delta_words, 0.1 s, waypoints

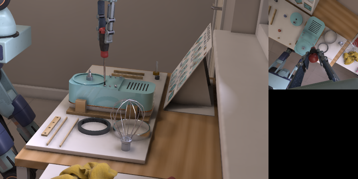R -75 344 1393, 0 100 1, 59 1 -80, 31. Base. Camera 1366, 2 35 93, 100 -6 0

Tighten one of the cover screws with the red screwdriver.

R down 4 away 1 cw 9 close 9 B500500500
